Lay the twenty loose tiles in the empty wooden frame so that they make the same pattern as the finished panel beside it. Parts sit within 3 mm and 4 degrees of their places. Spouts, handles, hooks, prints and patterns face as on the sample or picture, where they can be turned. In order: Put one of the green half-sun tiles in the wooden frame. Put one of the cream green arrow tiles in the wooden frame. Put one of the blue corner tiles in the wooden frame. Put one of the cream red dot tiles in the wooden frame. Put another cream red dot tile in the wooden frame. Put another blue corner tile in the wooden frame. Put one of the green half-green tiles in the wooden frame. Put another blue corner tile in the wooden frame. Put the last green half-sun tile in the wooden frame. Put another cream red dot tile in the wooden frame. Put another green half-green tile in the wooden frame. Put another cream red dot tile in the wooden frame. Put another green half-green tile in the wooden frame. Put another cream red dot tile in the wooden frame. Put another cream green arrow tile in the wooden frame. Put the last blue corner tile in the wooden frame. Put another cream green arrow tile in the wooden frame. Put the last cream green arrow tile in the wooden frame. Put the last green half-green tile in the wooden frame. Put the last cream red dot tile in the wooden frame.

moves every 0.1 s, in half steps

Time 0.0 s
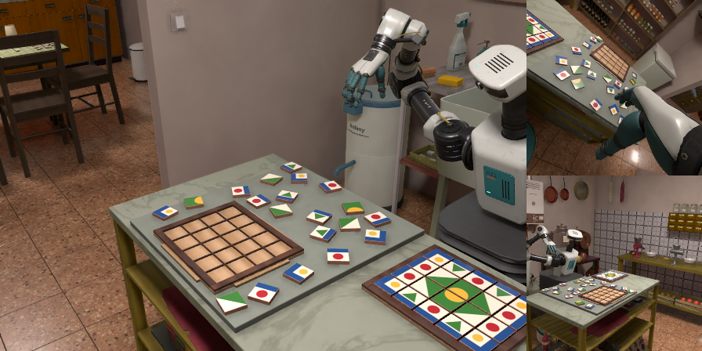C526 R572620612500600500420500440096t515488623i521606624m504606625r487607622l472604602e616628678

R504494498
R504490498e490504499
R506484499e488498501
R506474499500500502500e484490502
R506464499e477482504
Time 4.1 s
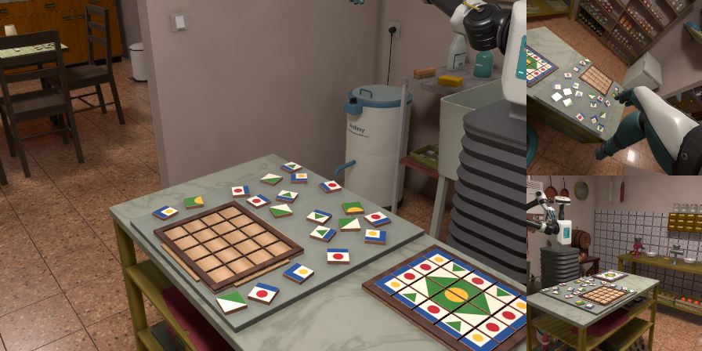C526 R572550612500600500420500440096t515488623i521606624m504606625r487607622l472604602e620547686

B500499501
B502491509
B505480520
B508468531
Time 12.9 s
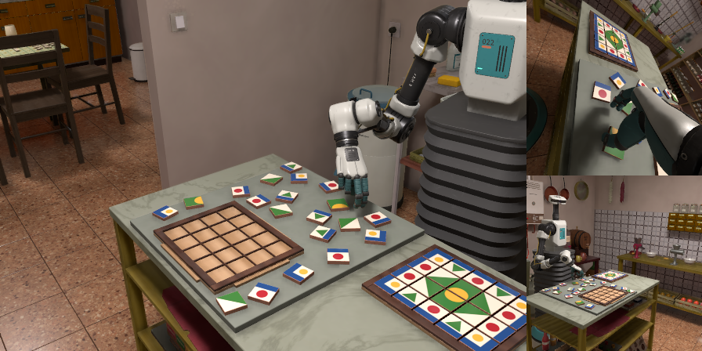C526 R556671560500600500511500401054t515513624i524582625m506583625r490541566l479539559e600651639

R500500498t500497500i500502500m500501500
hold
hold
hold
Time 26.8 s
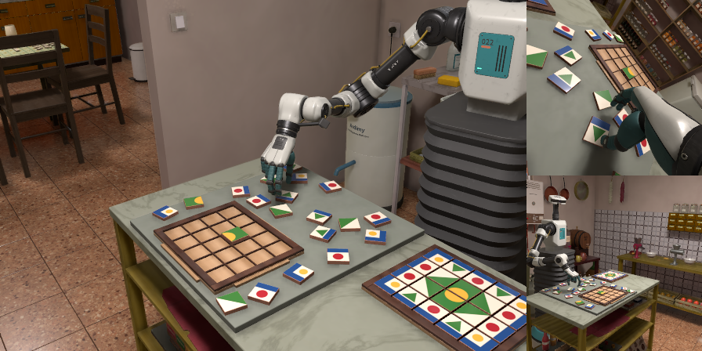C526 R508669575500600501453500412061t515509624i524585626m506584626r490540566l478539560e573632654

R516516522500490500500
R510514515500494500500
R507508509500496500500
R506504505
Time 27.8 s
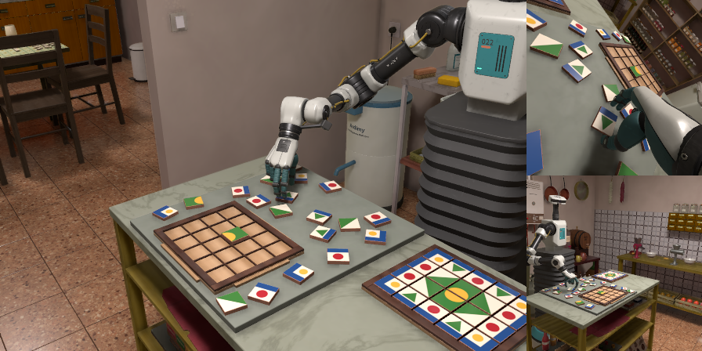C526 R510673579500600500459500409061t515509624i524585626m506584626r490540566l478539560e573628660

R500498496
R500498496
hold
hold
hold
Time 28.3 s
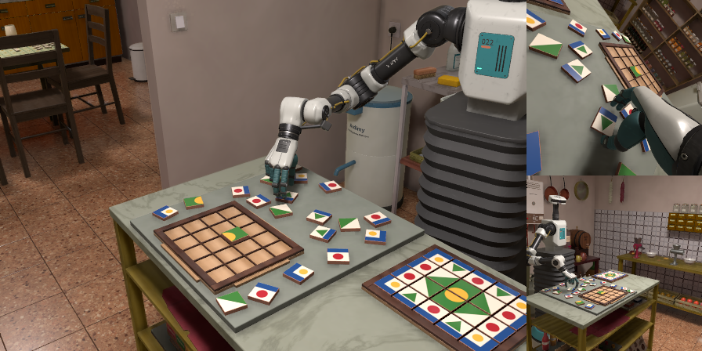C526 R510673579500600500459500409061t515509624i524585626m506584626r490540566l478539560e573629660

R502504498
R502512498
R502518498
R500518500
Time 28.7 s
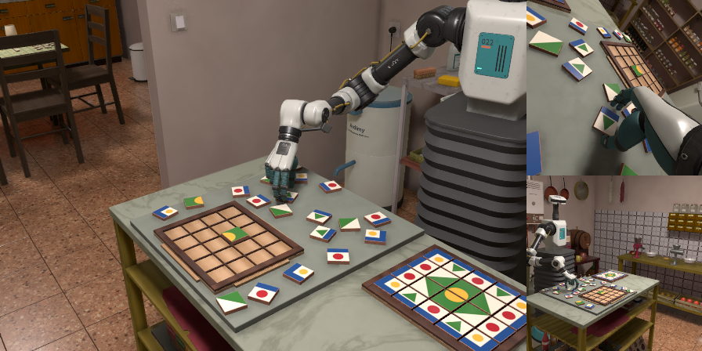C526 R510675578500600500459500409061t515509624i524585626m506584626r490540566l478539560e574630659

R500514500
R502510500
R502504498
hold
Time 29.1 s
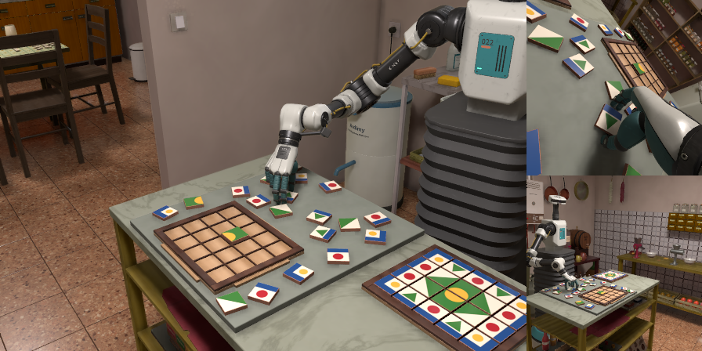C526 R510678579500600500459500409061t515509624i524585626m506584626r490540566l478539560e575632658

hold
Rt500505500i500494500m500495500
Ri500490500
Rt500505500i500495500m500495500
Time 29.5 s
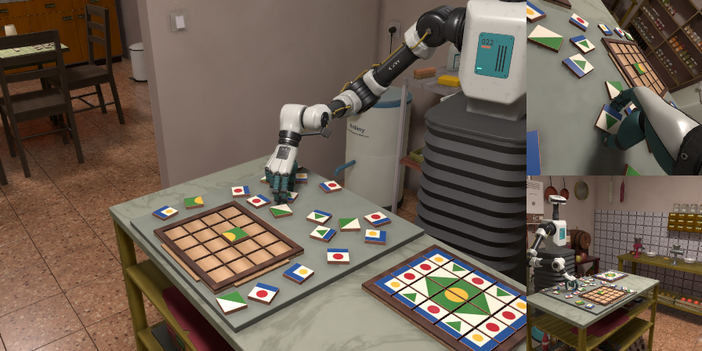C526 R510678578499600500459500409051t515513624i524578626m506580626r490540566l478539560e575632657

R502498500t500504500i499496500m500495500
Rt500499500i499499500m500498500
Rt500503499i499496499m500498499
Rt501508499i500495499m500497499r500501498l501501498
Rt501512499i500494499m500496499r500500497
R502494498r500500497l501501497
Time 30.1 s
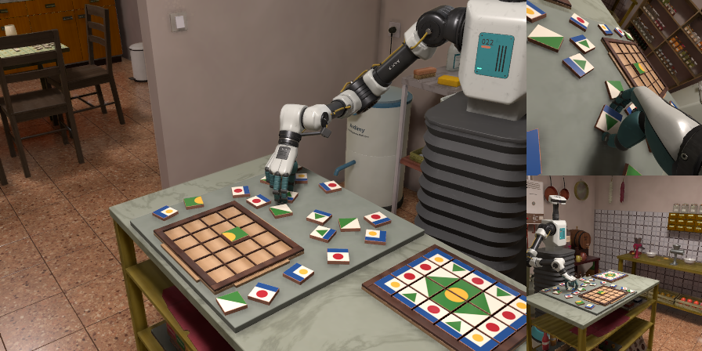C526 R510678579500600500459500409047t515515624i524576625m506577625r490541564l479540558e575632658

R502482498t500512499i500493499m500494499r500500497
R502468498i499492499r500500497l500500498
R502458498r500500497l500500498
R502456498t501512499r500500497l500500498
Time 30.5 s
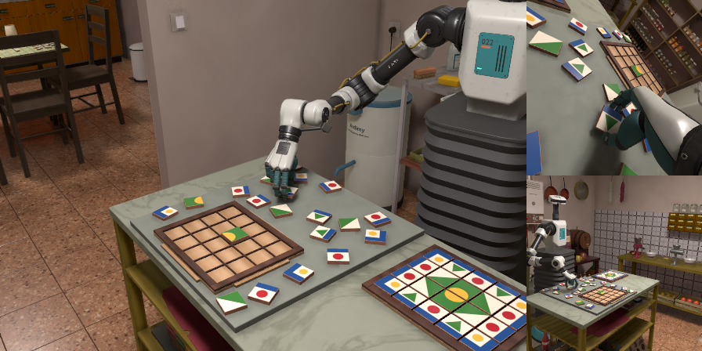C526 R510673579499600500459500409046t514515624i524576625m507576625r490540560l479540555e573629660

R500462498
R502468498i500493499r500501498l500501498
R502476498
R502478500
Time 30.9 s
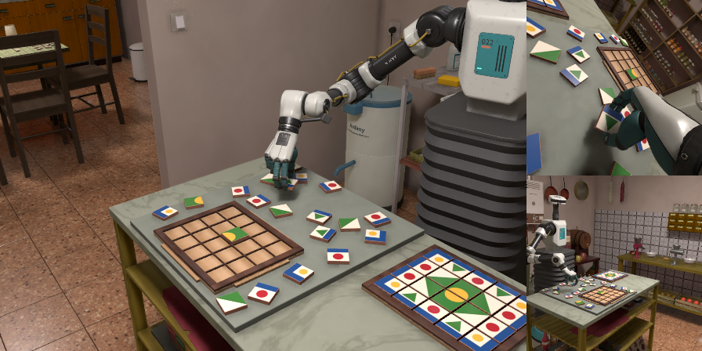C526 R510667578499600500459500409046t514515624i524575625m507576625r490541558l478541553e571625662

R502474500r499501498l500501498
R502466498
R502468498
R500478498
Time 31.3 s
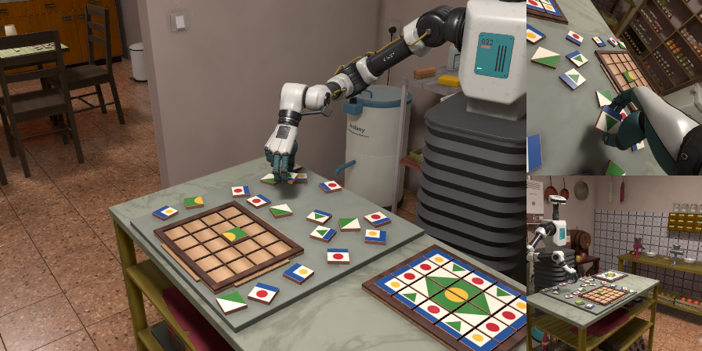C526 R510663579499600500459500409046t514515624i524575625m507576625r490542556l478542551e568620664

hold
R502494498
hold
hold
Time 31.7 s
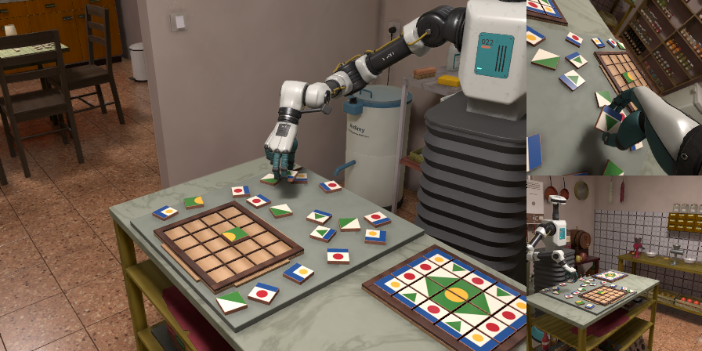C526 R510661579500600500459500409046t514515624i524575625m507576625r490542556l478542551e567619665

Rt502513498m499495499r500501500
B500499503
B499498512
B498495524
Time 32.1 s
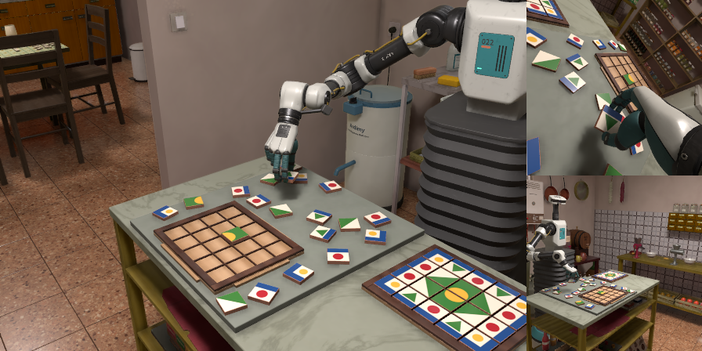C526 R510661576500600500461500408046t515515624i524576625m506576625r490542556l478542551e566619664

B498492537
B498490548
B497488557
B496487565
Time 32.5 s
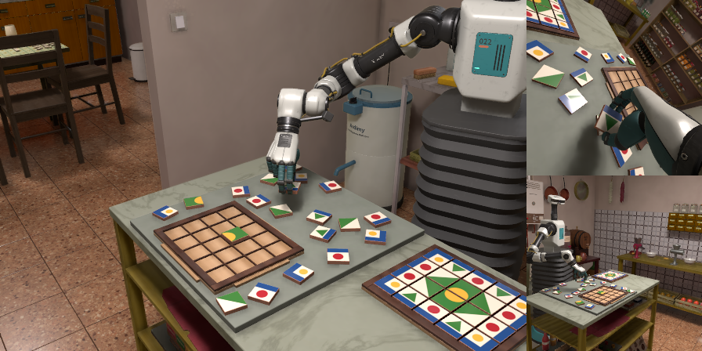C526 R511661560500600500473500404046t515515624i524576625m506576625r490542556l478542551e555619654

B496486571
B496485574
B496484576
B496484575
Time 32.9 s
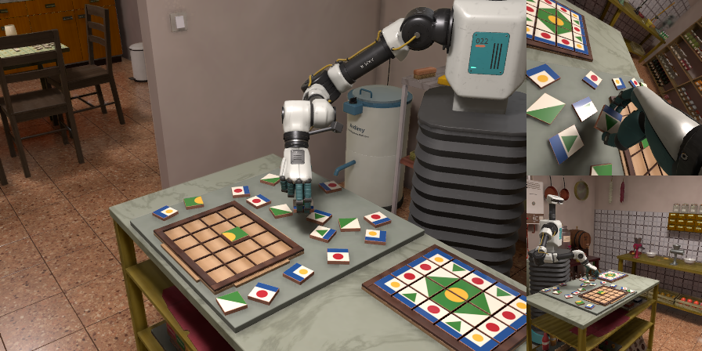C526 R520661532500600500498500400046t515515624i524576625m506576625r490543556l478542551e540619636

B496485571
R502496498 B497486567
B497488558
B497490548
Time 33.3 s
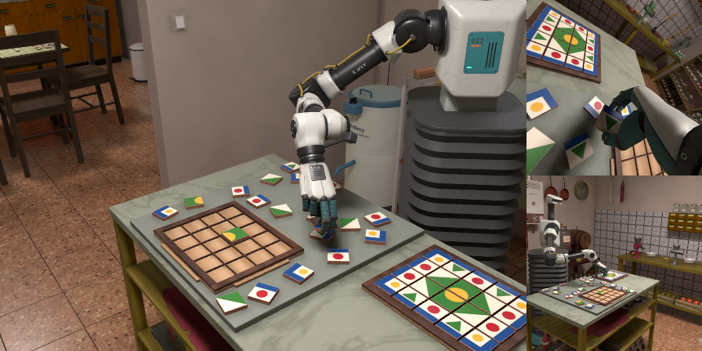C526 R531661511500600500518500402046t515515624i524576625m506576625r490543556l478542551e531619616

B498493537
B499495526
B499497514
hold
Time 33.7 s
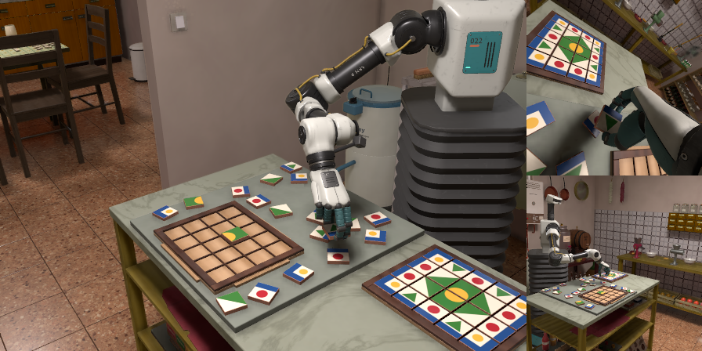C526 R536661504500600500524500403046t515515624i524576625m506576625r490543556l478542551e528620608

hold
hold
hold
hold
R502502500
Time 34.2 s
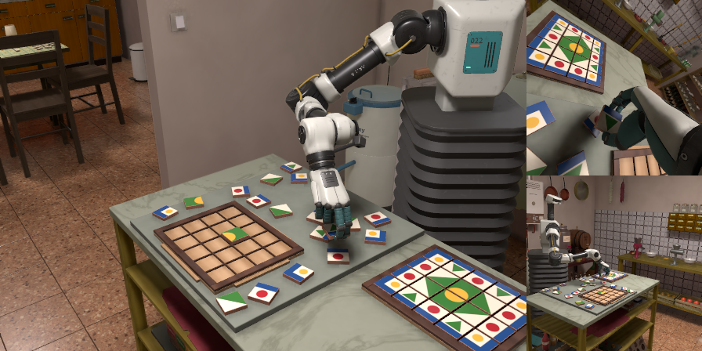C526 R536661505500600500524500403046t515515624i524576625m506576625r490543556l478542551e528619608

R502512500e496510500
R502522500e494518501
R502520500e492516501
Re492502501
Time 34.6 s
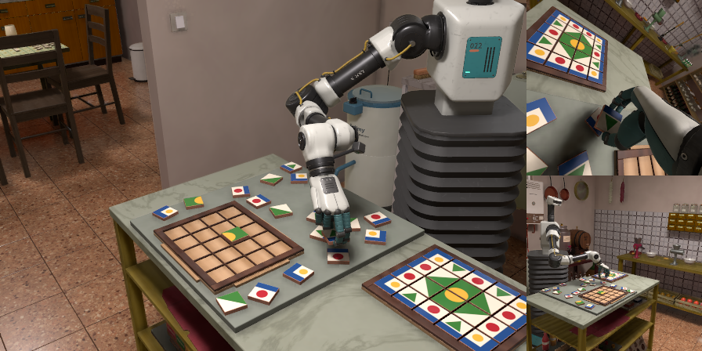C526 R536665505500600500524500403046t515515624i524576625m506576625r490543556l478542551e528623608

hold
R504494500
hold
hold
